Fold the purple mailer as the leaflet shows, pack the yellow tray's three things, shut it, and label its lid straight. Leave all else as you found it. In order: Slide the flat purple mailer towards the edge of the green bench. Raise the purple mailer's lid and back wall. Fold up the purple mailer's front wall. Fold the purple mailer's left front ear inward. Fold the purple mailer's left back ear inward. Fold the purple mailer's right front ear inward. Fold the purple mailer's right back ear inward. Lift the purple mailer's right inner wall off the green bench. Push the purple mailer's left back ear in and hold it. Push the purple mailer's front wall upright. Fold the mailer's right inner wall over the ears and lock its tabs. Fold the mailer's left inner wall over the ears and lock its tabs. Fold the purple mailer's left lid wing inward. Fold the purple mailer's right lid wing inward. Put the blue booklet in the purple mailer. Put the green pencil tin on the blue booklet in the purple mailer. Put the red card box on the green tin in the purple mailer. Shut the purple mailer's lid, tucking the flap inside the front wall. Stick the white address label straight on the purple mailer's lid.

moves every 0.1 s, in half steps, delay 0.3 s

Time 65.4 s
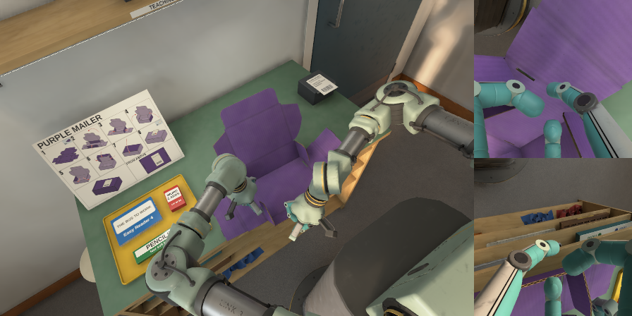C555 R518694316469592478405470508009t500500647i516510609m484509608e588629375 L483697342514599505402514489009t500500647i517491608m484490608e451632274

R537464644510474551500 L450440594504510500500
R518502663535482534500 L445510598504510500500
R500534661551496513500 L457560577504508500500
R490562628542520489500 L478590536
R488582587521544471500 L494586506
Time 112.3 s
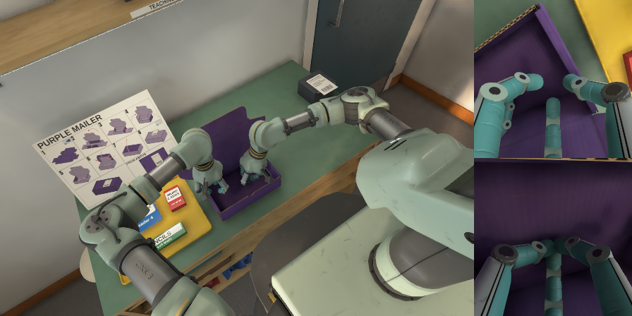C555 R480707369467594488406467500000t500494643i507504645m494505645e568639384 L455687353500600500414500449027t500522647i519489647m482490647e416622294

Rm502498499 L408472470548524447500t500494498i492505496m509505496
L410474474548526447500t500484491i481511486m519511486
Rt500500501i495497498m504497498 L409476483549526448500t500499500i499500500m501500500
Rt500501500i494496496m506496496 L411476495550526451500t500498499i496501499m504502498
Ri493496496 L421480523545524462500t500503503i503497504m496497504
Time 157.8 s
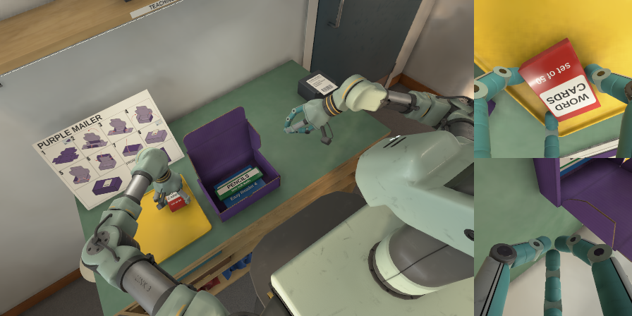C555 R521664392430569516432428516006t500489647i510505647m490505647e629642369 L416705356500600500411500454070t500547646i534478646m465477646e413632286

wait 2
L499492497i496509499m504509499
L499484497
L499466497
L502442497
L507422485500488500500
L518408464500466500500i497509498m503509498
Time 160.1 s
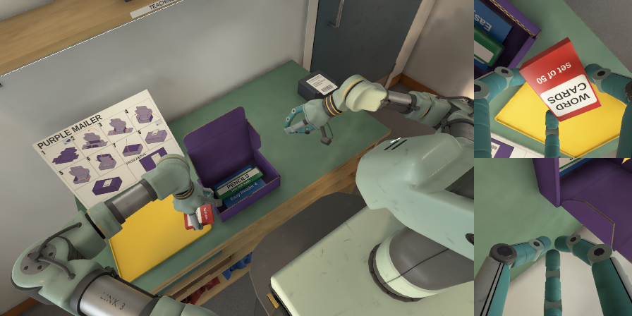C555 R521664392430569517432428516006t500489647i510505647m490505647e629643369 L447681330500600501525501403069t500548646i534479646m466479646e404608276

L601496557503474499500
L568496538503482499500
L536496518
hold
hold
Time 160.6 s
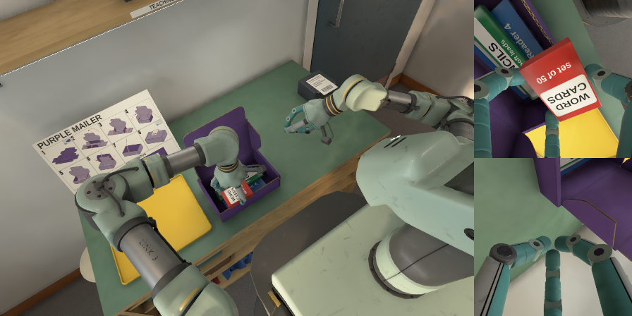C555 R521665392430569516433428516006t500489647i510505647m490505647e629643369 L475681347499600500549500413069t500548646i534479646m466479646e423604304

hold
hold
L491498514
L481500533e506516506
L469502556e511526512
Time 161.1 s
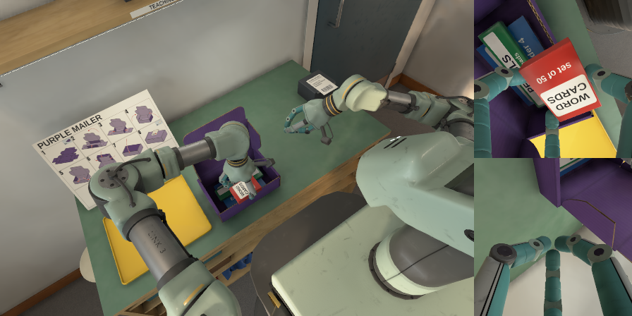C555 R521664392430569516432428516006t500489647i510505647m490505647e628643369 L480681350499600500553501415069t500548646i534479646m466479646e426604308

L462506571
L463522569
L469542556
L482566531
L493576512
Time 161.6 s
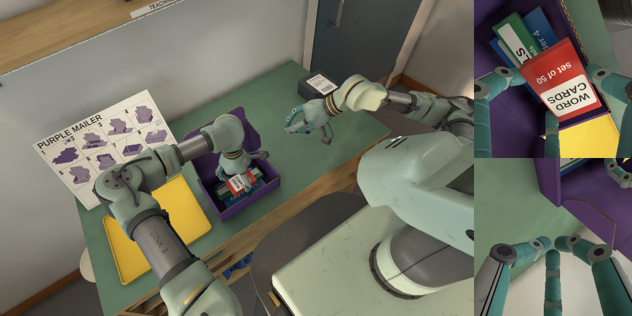C555 R521664392430569516432428516006t500489647i510505647m490505647e629643369 L476681359500600500553500415069t500548646i534479646m466479646e428607309

L498562499
L499538497
L499520497
L499514497
hold
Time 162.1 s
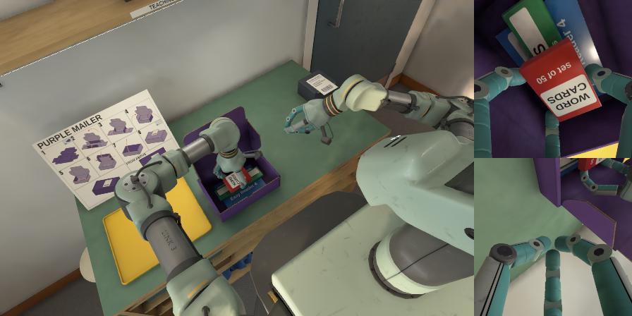C555 R521665392430569516432428516006t500489647i510505647m490505647e629643369 L472695367500600500552500415069t500548646i534479646m466479646e431618311

hold
L499498497
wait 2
R488480504499506497500t500492500i507504500m493504500 Lt500494500i499504500m501504500
R476460511497512493500t500484500i514508500m486508500 L499492497t500499500i500500501m500500501
R460436522495520490500t500477500i520512500m480512500 L499470497507500504500t500501500i501499500m499499500
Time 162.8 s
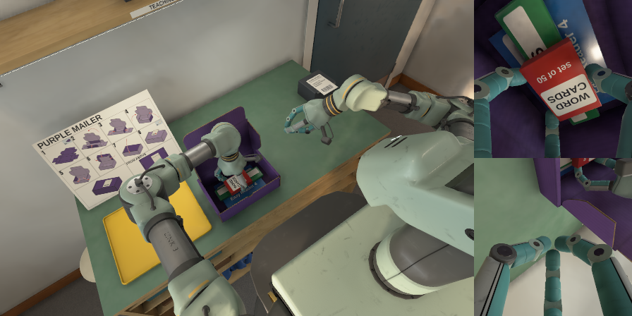C555 R521664392430569516432428516006t500489647i510505647m490505647e629643369 L471698367500600500552501415069t500548646i533479646m466479646e432621311

R450422530495526485500t500478500i521512500m479512500 L499444497517500511500t500502500i503499500m497499500
R444410533495530485500 L500428496532500520500t500503500i504499500m496499500
R443408535494530484500i508505500 L503426492544500528500t500508500i512495500m489495500
R441408534494530484500 L505434492552500530500t500515500i517491500m483491500
R437412531492530483500 L504442490555500533500t500518500i522488500m478488500
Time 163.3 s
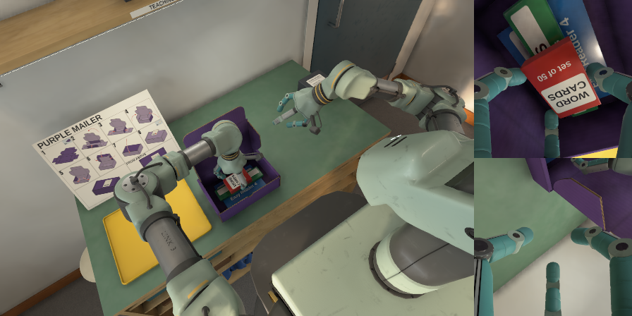C555 R514654397437575523431433527056t500463647i531517647m469518647e618639377 L471693367496600506552508415073t500550647i535477646m465477646e430617311

R425422528490532482500 L504450490555500533500t500524500i524487500m476487500
R413436525487532480500 L504458490554500534500t500517499i519490499m481490499
R401448522485532479500e409442513 L504466493554500534500t500508500e527506522
R397454517482532479500e347420498 L503472495555500533500t500502500e532526528
R393460512482532479500e343424483 L503478495555500533500i502499500m498499500e529560521
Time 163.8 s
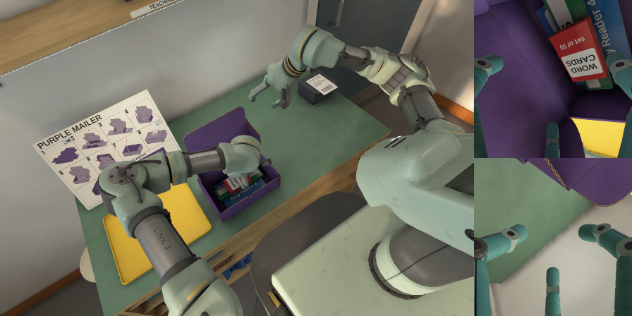C555 R500636405454584530431445548066t500459647i536521647m464521647e593620389 L471679367473586544545552427133t500577647i563463647m437463647e428606310

R391464504483532478500e338426468 L503484495555500533500e521602508
R395476486486530484500 L501494498555500533500e509656482
R398490466487526487500 L498502499553500532500e502668463
R404504449489522491500 L497510498537498524500
R411514439491520492500 L498512496520498513500e503570476
